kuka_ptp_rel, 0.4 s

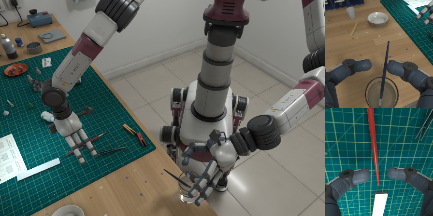R joints 82 11 -37 52 -111 49 66, 558 -475 30, 8 11 -99, 59 79 14, 23, tips 0 -21 129, 23 102 129, 0 19 130, -23 102 129. L joints 53 15 110 59 111 26 -160, 665 -71 164, 39 -82 -41, -91 -40 -8, 20, tips 0 20 129, 23 -89 139, 0 -18 131, -23 -90 138. Torso joints 306. Camera 1047 -59 756, -71 -14 -69, -20 98 1

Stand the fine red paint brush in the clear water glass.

R: PTP_REL {A1 -0.06, A2 -0.04, A3 0.02, A4 -0.04, A5 0.02, A6 -0.05, A7 0.02}
L: PTP_REL {A1 11.42, A2 1.34, A3 0.08, A4 -3.30, A5 2.99, A6 8.14, A7 5.08}
L: GRIP(23.4)
L: SET_index({index_x 0.0, index_y -7.0, index_z -5.7})
L: SET_ring({ring_x 0.0, ring_y -5.8, ring_z -4.6})
